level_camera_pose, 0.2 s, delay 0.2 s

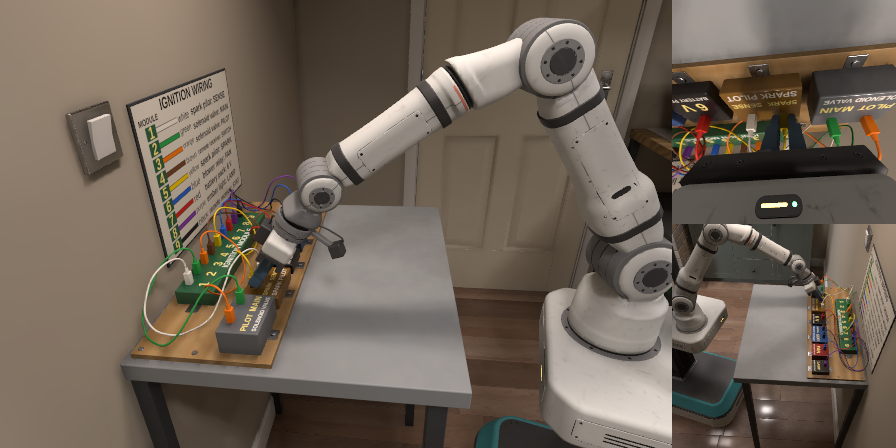R -160 439 650, -55 83 8, -14 0 -99, 11. Base. Camera 1350, -2 46 89, 100 4 0
R460610412445583508486500401011 B500500500

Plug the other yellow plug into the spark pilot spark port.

R460617413449585508487501401000
